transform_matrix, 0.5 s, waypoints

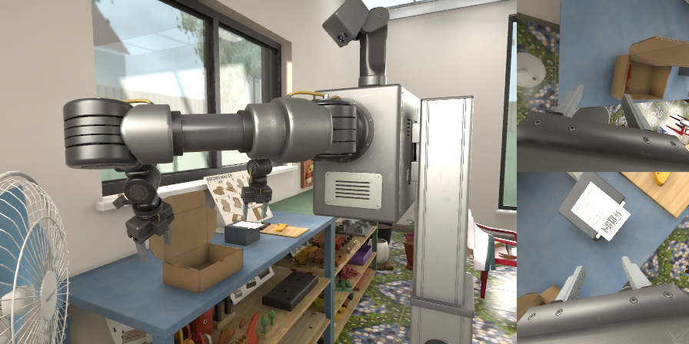R 559 -267 142, 25 -19 -95, -61 -79 0, 67. L 535 257 161, 25 -37 -89, -9 -93 36, 69. Base. Camera -152 871 447, 52 -85 -10, -86 -52 -1
right matrix: 0.752 -0.610 0.249 0.559 -0.579 -0.792 -0.194 -0.267 0.315 0.002 -0.949 0.142; gripper: 0.067
left matrix: 0.965 -0.090 0.246 0.535 0.009 -0.927 -0.374 0.257 0.262 0.363 -0.894 0.161; gripper: 0.069
base: 0.000 0.000 0.000

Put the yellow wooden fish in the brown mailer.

right matrix: 0.423 -0.896 0.136 0.586 -0.848 -0.444 -0.289 -0.459 0.319 0.007 -0.948 0.123
left matrix: 0.965 -0.090 0.246 0.535 0.009 -0.928 -0.373 0.257 0.262 0.362 -0.895 0.161
